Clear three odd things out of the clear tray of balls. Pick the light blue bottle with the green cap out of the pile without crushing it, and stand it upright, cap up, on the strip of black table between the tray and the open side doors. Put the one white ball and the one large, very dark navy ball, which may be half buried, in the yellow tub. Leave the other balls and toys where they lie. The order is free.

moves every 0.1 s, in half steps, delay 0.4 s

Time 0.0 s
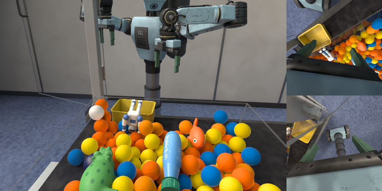C522 R452534531500600500438500578110e412494594 L528554464501600501562500421110e601497477

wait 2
L498500498502500502500
L497502495503498505500
L493504493503496507500e503518496
L489504490505496509500e501526494
L486506486506496511500e499534492
L482508485508496511500e498536490
L476510482510496514500e498536490
L471512481512496516500e492542487
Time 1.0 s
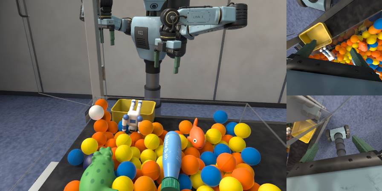C522 R452534531500600500438500578110e412494594 L526555462496600503563505423110e602500476

L464510482511498518500e488544484
L458510481511498518500e481540481
L452510480512500516500
L446510481512502516500
Re500500502 L438506482510504516500e459534475
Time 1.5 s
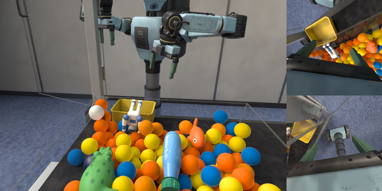C522 R452534531500600500438500579110e412494594 L520557458484598512564520426110e601509474

L432502483508506515500e452526472
L424496484506508515500e440518468
L421494486504510511500e436510470
L423488486500510510500e437500474
L423482488497510508500e435490476
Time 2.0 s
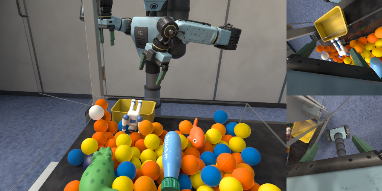C522 R452534531500600500438500578110e412494594 L506559453470593523559537428110e593520468

L425476486493510505500e433478477
L429470485491510505500e436470482
Re500496500 L434466484490508502500e439462488
L440462482486506500500e442452493
L446456481484506499500e448450498
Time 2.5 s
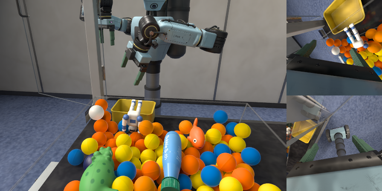C522 R452534531500600500438500579110e412494594 L482556449464589527547543423110e571520459

L453452478484506499500e451452500
L461450478482504499500e457450503
L467450477482502499500e466446509
L475452478482500499500e472452510
L479452480484498499500e476456510
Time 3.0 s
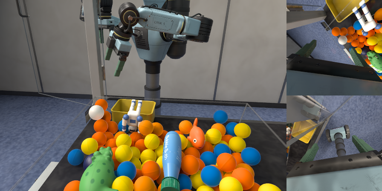C522 R452534531500600500438500579110e412494594 L468546445465591520542534416110e558510458

L485458481486498500500e482458511
L490464484486500500500e490462513
L494468487488500500500e491472509
L496478489e493482507
L497488493496498499500e495492503
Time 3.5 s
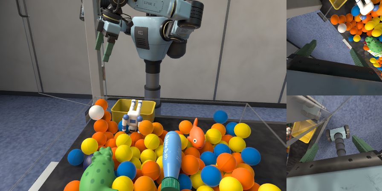C522 R452534531500600500438500578110e412494594 L460532439466594504541519411110e548495460

L498496498e498498502
hold
hold
hold
hold
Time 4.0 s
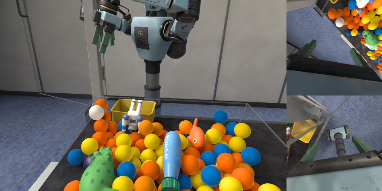C522 R452534531500600500438500578110e412494594 L458527436466594498542513410110e546490462

R500506500 L500504500
R500514500e500516500 L500514500e500514500
R500526500e500530500 L500526500e500528500
R500536500e500538500 L500538500e500538500
R500544500e500542500 L500544500e500542500
R500552500e498548500 L500552500e502548498
R500550500e498546500 L500550500e502546498
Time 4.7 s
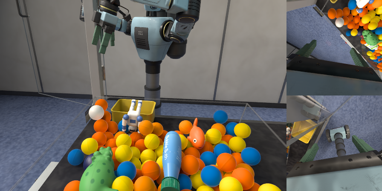C522 R452536532500600500438500579110e412498594 L458529436466594498542513410110e546493462

R498544500e500542500 L500544500e500542500
R498540500e500542500 L500542500e500542500
R500540500e500542500 L500542500e500542500
R500542500e500542500 L500542500e500542500
R500544500e500542500 L500542500e500542500
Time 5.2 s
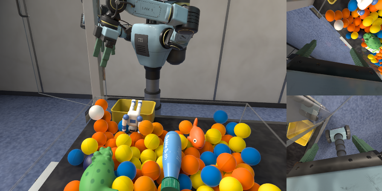C522 R452549531500600500438500578110e412510594 L458542436466594498542513410110e546506462

R500540500e500540500 L500540500e500540500
R500540500e500540500 L500540500e500540500
R500540500e500540500 L500540500e500540500
R500538500e500538500 L500538500e500540500
R500536500e500538500 L500538500e500538500
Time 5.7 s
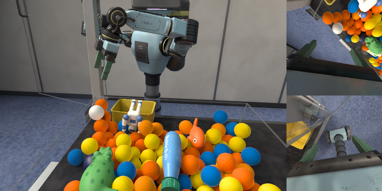C522 R452559531500600500438500578110e412519594 L458552436466594498542513410110e546515462

R500536500e500538500 L500538500e500538500
R500540500e500540500 L500538500e500538500
R500540500e500538500 L500538500e500538500
R500538500e500538500 L500538500e500538500
R500536500e500538500 L500538500e500538500
